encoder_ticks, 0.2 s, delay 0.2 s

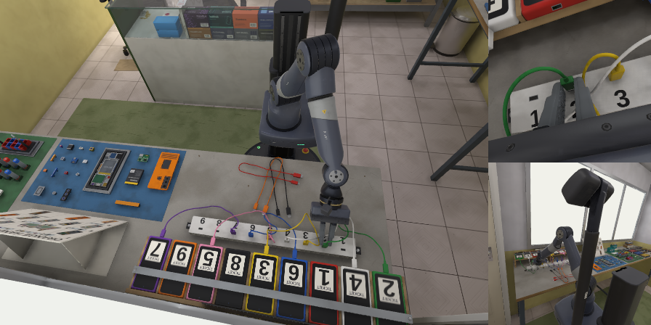R joints -22 40 91 -72 17 88, 630 165 55, 71 -1 -70, -2 -100 0, 15. Torso joints 463. Base. Camera 890 9 908, -52 -14 -84, -14 99 -8
1796,2504,3089,1231,2240,3048,15,463,0,0,2048

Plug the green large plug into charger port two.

1798,2529,3087,1158,2233,3124,0,463,0,0,2048
